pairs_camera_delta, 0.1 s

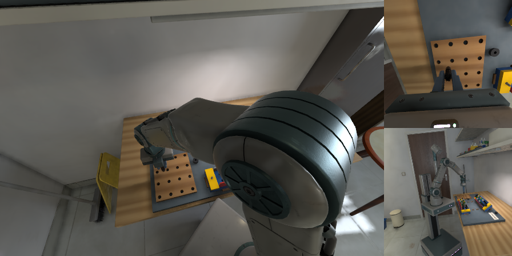R -126 156 596, 0 64 77, 97 -17 15, 16. Base. Head 40 50. Camera 670, 0 -64 -77

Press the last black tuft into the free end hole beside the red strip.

position x=+57 y=-2 z=-15 rotation rx=-0.1 ry=+0.1 rz=-0.1 grip=-16
